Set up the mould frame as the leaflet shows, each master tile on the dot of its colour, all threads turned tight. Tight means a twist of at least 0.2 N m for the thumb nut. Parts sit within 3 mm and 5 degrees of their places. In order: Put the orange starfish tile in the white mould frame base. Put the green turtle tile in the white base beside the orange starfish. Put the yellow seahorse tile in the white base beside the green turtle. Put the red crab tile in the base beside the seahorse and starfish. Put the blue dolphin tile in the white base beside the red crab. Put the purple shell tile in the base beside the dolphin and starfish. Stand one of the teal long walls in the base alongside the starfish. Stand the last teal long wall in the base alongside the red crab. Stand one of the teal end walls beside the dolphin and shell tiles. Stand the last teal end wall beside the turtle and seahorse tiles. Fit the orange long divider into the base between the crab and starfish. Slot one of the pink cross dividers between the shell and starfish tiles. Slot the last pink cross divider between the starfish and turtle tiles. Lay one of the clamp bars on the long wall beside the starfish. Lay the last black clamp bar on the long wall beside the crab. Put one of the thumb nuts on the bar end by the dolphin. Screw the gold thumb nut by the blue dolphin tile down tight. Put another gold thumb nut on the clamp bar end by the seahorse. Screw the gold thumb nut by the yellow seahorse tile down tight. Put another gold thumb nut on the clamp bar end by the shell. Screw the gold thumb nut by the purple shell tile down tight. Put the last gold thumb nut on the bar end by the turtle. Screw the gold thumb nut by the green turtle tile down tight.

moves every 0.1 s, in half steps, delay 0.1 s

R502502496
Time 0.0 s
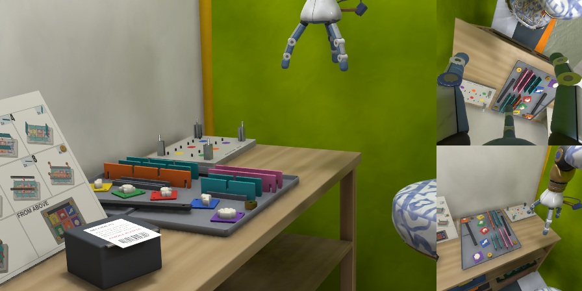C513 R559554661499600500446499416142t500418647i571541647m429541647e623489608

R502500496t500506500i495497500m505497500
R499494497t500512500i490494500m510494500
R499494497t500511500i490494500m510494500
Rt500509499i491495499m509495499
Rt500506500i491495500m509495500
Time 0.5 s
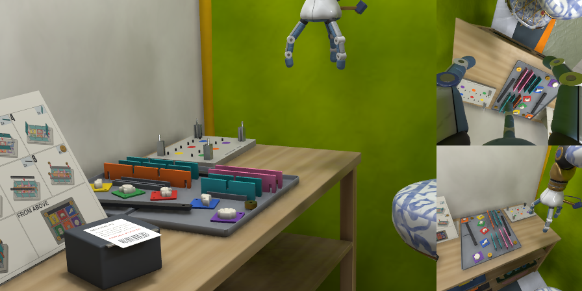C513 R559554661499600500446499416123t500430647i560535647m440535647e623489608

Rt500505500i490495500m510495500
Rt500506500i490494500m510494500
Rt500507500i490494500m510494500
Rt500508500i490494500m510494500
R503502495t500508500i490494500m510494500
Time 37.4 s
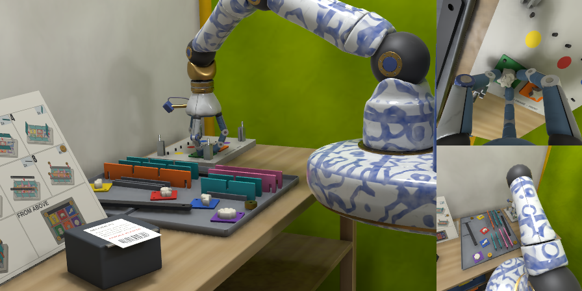C513 R490613707500600501541499591032t500475645i520512645m479513645e527511643

R501494498t500497501i504502501
R501478498t500497501
R501454498t500500501
R500434496
R489428486500496500500
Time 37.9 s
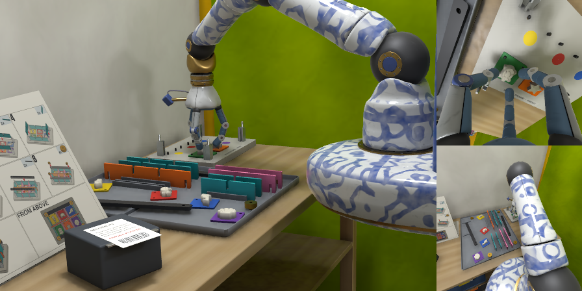C513 R490607707500600501541499591040t500472646i524514646m476514646e528509642

R470440469503490499500
R446458449503476499500t500499500
R423478429503456499500
R410492419504438500500
R402498411504428502500
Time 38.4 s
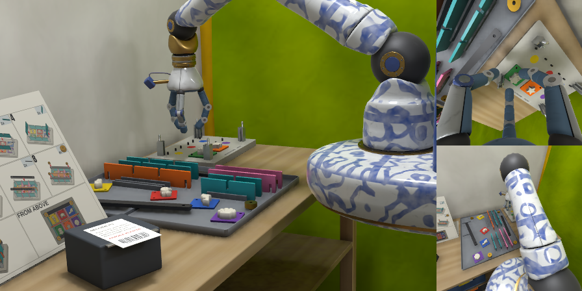C513 R477595695500600502519498598040t500471647i524514646m476514646e527503635

R402498411504424502500
R403500414504424502500
R405500414505424504500
R406502413504424506500
R405504414502426505500
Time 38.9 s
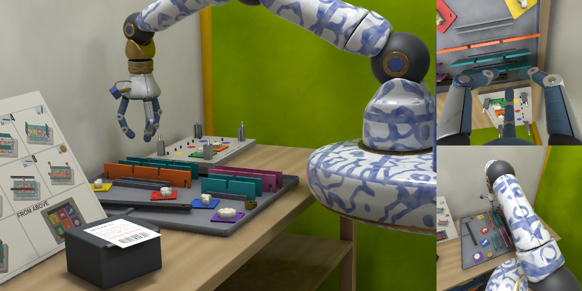C513 R451595673496600505453494588040t500471647i524514646m476514646e520508627

R406510417503430503500
R417522427503444503500
R435538439500464504500
R458548461498482504500
R480542482
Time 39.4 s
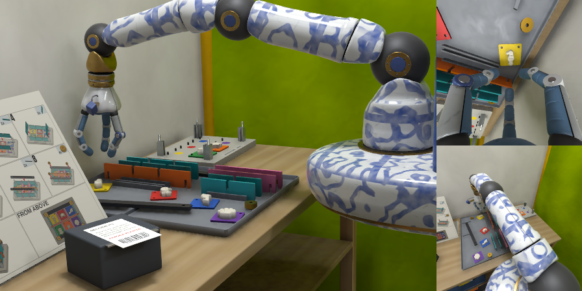C513 R430601655492600503417491555040t500471647i524514646m476514646e511525622

R494530493
R502518496
R503510497
hold
hold
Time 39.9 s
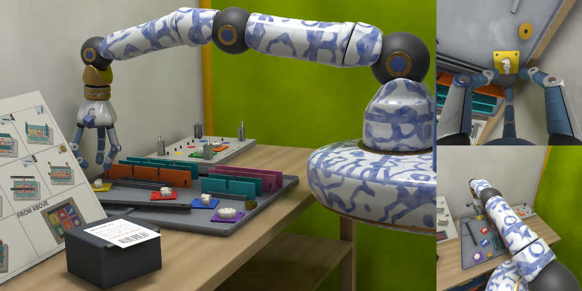C513 R428606654491600503416491554040t500471647i524514646m476514646e509532622

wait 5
R503502497
hold
hold
hold
R503514497t500505500i497498501m503498501
R502528496
R501538498t500505500i496498500m504497500
R501538498502498501500t500503499i496498498m504497498
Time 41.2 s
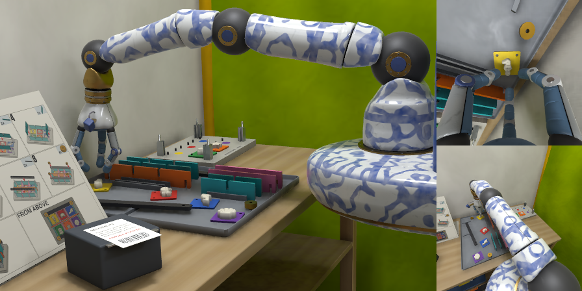C513 R428609654491600503416491554035t500475647i522513647m477513647e509533622

R503534499t500506498i493496497m508495497
R503526497t500500501i500500501m501500500
R501518498t500499501i502501501
R502512496t500497501
hold
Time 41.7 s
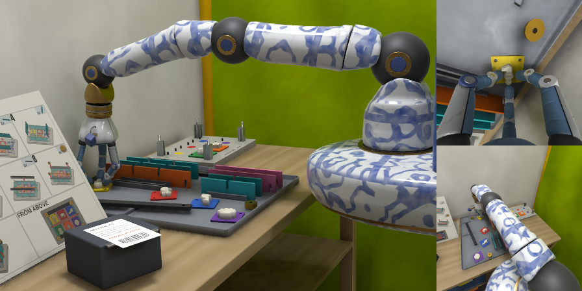C513 R428616654491600503416490553027t500478646i519511646m482511646e508537623

hold
hold
Rt500503501i497498500m504498500
hold
Rt500503500i496498500m504497500
Rt500504500i496498500m504497500
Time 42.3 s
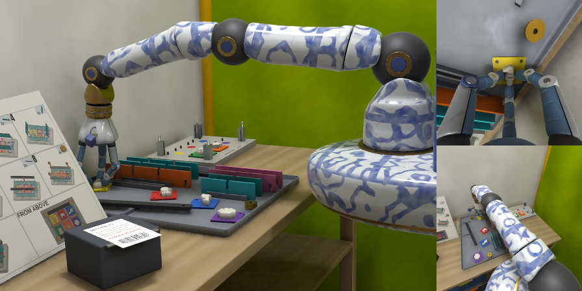C513 R428617654491600503416491553022t500482646i518510646m484510646e508538623

Ri499499500m499500500
Rt500503501i501500500m499500500
Rt500500499i497498498m504497498
Rt500502498i492495496m510494496
R503496499t500503498i491495496m509495496
R503476497i493496497m507496497
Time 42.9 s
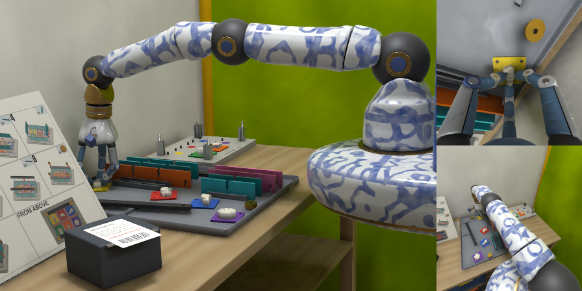C513 R428617654491600503416491553019t500484645i516510646m485509646e508538623

R505448498t500503499i494498498m505498498
R510422498i495498498m504499498
R516420503500508500500
R523434506500522500500m505498498
R527454508501544498500t500502499
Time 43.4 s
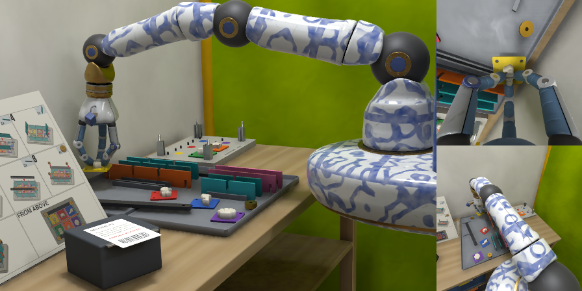C513 R429603655490599503417490555018t500484646i516509646m485508646e510527622

R529466509501568498500
R530476512499588497500
R535482516501602498500t500504499i495497498m506498498
R536488517501610498500i494496498
R538492518501610498500t500504498m507497497e501496489
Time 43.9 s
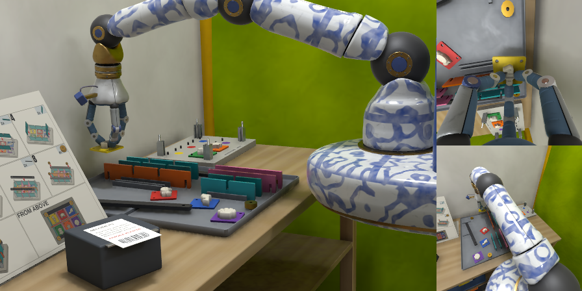C513 R437594659495600508467491594018t500484646i516509646m485508646e513516619

R538498518501610498500t500504498i493496497
R540500518501608498500
R540502518501602498500
R537500519501588498500
R535500516501566498500
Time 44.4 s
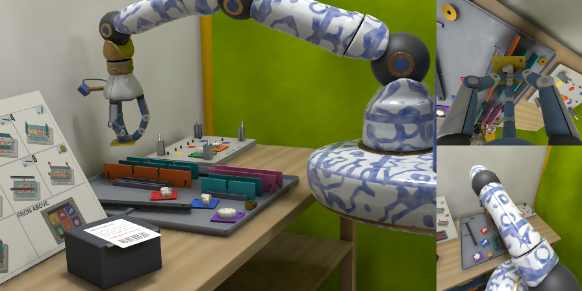C513 R447593664503600509558491581018t500484646i516509646m485508646e513514616

R533500515501538498500
R528500511500516500500
R517502506500506500500
R508502502
hold
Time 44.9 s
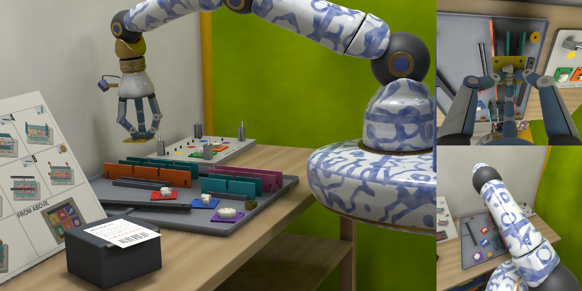C513 R454593668506600507582491557018t500484646i516509646m485508646e515511617

hold
hold
B500497500
B500489500
R503500497 B500477500
B499464500
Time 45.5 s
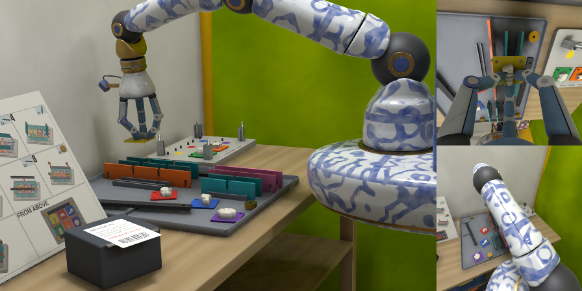C513 R454593670507600507582491557018t500484646i516509646m485508646e515511618

B499454500
B499448500
B500445500
Rm505497498 B499443500
B499446500
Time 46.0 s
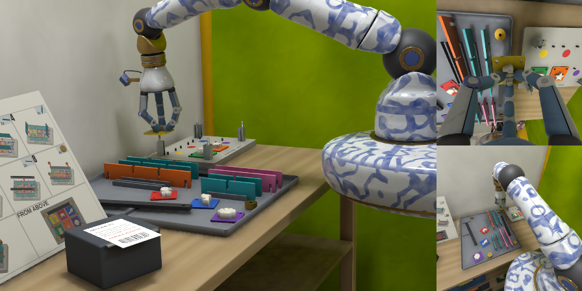C513 R465593690507600507582491557018t500484646i516509646m485508646e526511638

B499451500
B500460500
B500470500
B499482499
hold
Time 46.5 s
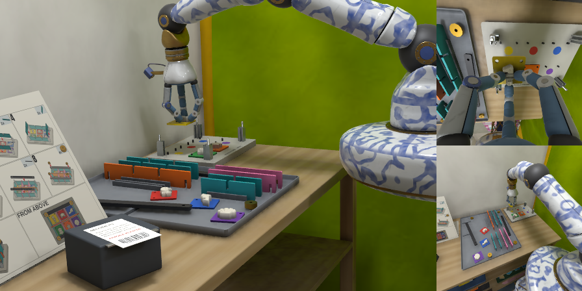C513 R478591711506600507582491557018t500484646i516509646m485508647e536512660

hold
hold
hold
hold
hold
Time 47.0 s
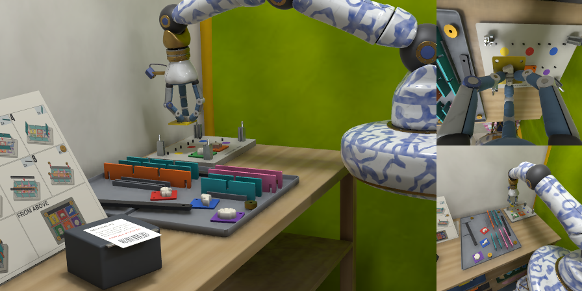C513 R478592713506600507582491557018t500484646i516509646m485508647e537513661

R494518504
R494536508500502500500
R495560506
R495572502
R496564500
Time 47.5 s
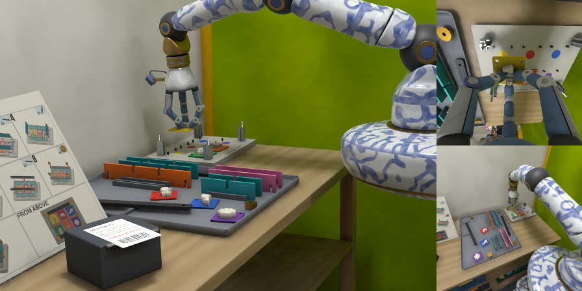C513 R477599714506600507582491556018t500484646i516509646m485508647e536516663

R498546499
R498526499i494495497
R496516498
R496508500
hold
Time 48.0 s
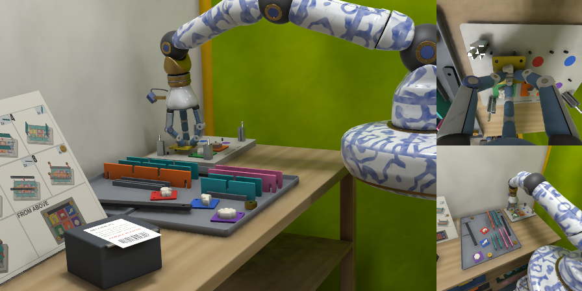C513 R477609714506600507582491556018t500484646i516508646m485508647e534521663

hold
hold
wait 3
R493504501
R493506501
R493506501
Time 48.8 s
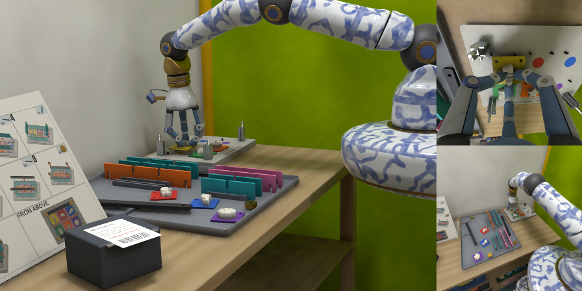C513 R477609714506600507582491556018t500484646i516508646m485508647e534521663

hold
hold
hold
R489506495
R480510491501500503500
R482516492
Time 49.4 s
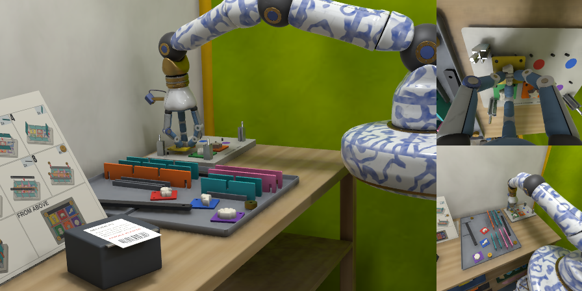C513 R476610713506600507582491556018t500484646i516508646m485508647e534523664

R491520496
R496518500
R496514500
hold
R496506498
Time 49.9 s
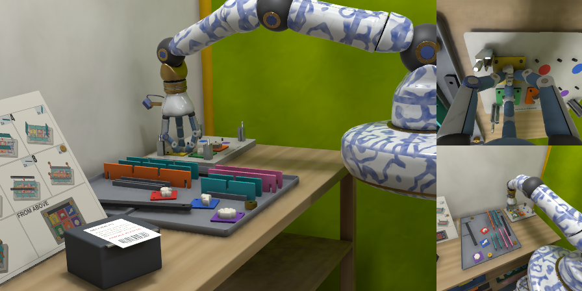C513 R474613713505600507582492556018t500484646i516508646m485508647e533525664

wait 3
Rt500502499i497498499m503499499
Rt500499500i499500500m501500500
Ri501500500m499500500
Rt500498500i502501500m498501500
Rt500497500m498501500
Rt500496501i502501500m497501500
Rt500495501i502501500m497501500
Rt500495501
Rt500495501
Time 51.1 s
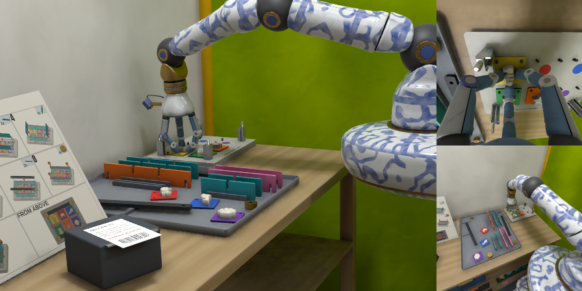C513 R474613713505600507582492556026t500481645i520511647m481510647e533525664

hold
R496496500t500496501
R496480500
R497458501t500499501m499501500
R498438499
R497434483500496500500m500501500
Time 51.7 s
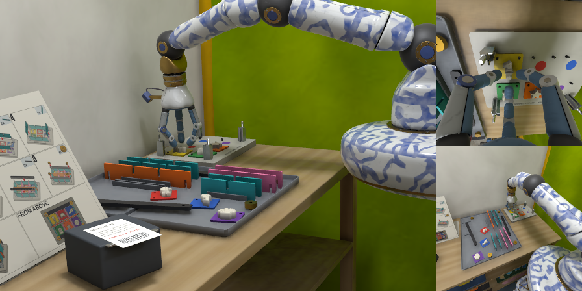C513 R474607713505600507582492556030t500477646i520511647m480511647e534522663

R493446457500492500500
R492464426500476500500
R492480397498454499500i500501500
R491492377496434500500
R490500370496424500500
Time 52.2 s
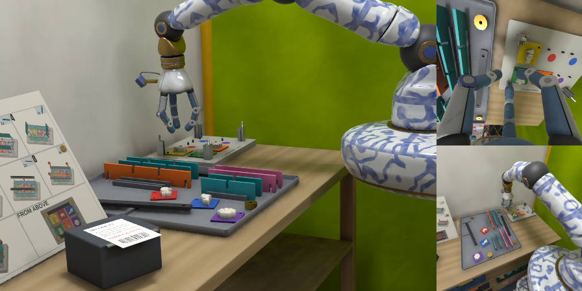C513 R473595695503600507566493574030t500477647i520511647m480512647e537509654

R490502370496420500500
R490502368494416499500
R491502371492418498500
R491502371492418498500
R491506371495420497500
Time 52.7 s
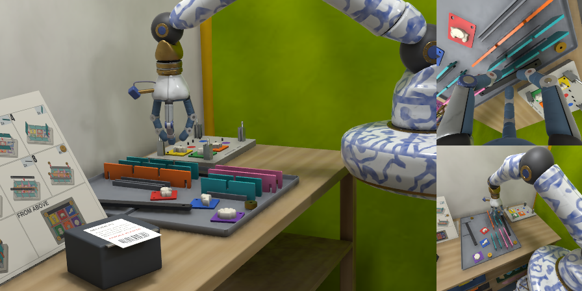C513 R471595662499600503500497600030t500477647i520512647m480512647e542499641

R489512372495422497500
R490526388496438498500
R491544414496462498500
R494552447498482499500
R494548475498492499500
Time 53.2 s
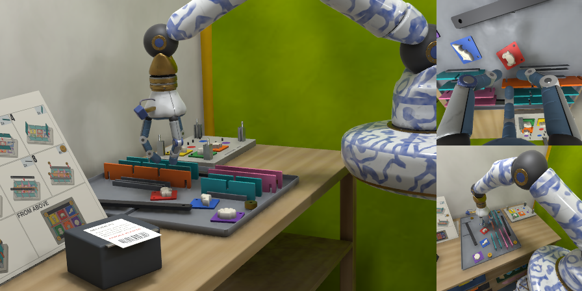C513 R470601634500600500449500586030t500477647i520512647m480512647e541501632

R497534492
R496522498
hold
hold
hold
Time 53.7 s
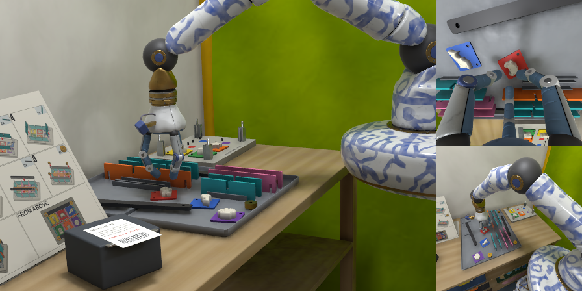C513 R470607632500600499447501585030t500477647i520512647m480512647e539505631

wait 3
R496518500t500495500i505502500m495502500
R494532499501502498500t500494500i505503500m495503500
R492540498
R494540499
R496534498
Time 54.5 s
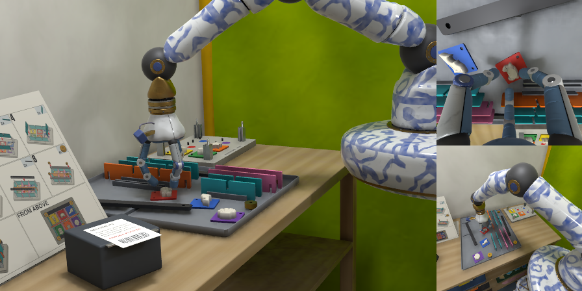C513 R469613632501600500448501585041t500471647i524514647m476514647e537508631

R496528498
R496518498
R496512500
hold
hold
R496508498500500500500t500505500i496498500m505497500
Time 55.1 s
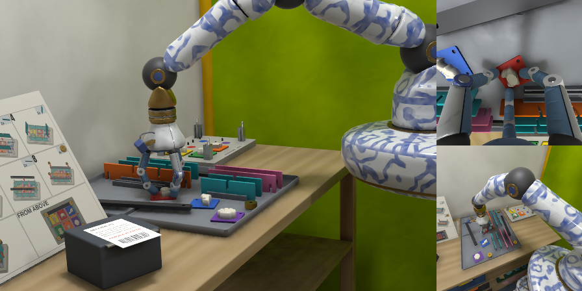C513 R469617632500600500448500585041t500471647i525514647m475514647e536511631

hold
Rt500505500i496498500
R498508499t500501500i496497500m505497500
Ri496497500m505498500
Rt500499500i496498500m500500499
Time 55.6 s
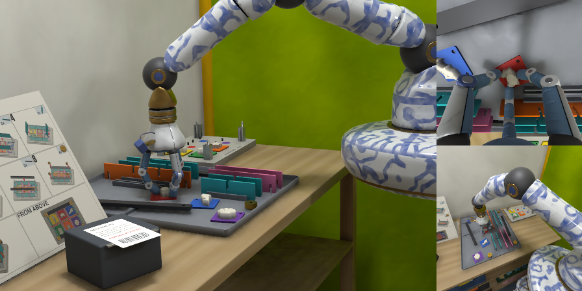C513 R469617632500600500448500585032t500475647i520512647m480512647e536511631

Rt500504499i497499499m503498499
Rt500508497i494497497m507496497
R498498499
R498482499
R497452503i494496497
R498422510500502500500t500505498m507495497
R500410529500504500500
